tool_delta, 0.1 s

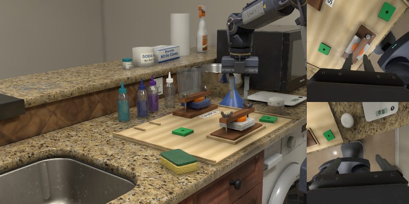R 585 222 1417, 0 100 0, 79 0 61, 110. L 267 294 1241, 0 100 1, 98 0 -22, 32. Base. Camera 1347, -1 24 97, 100 2 0

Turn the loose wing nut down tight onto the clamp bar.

R500500500500500500500 L484492501500500451500 B500500500
